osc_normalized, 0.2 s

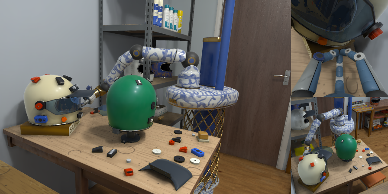R 677 -361 91, 92 11 -38, 13 -99 1, 3, tips 0 -10 147, 9 5 147, -8 5 147. Base. Camera 1078 852 429, -61 -77 -21, -79 61 5

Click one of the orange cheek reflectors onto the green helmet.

[0.031, 0.003, -0.016, 0.000, 0.000, 0.000, 0.95, 0.000, 0.000, 0.000, 0.000, 0.000, 0.000, 0.000, 0.000, 0.000, 0.000, 0.000, 0.000]
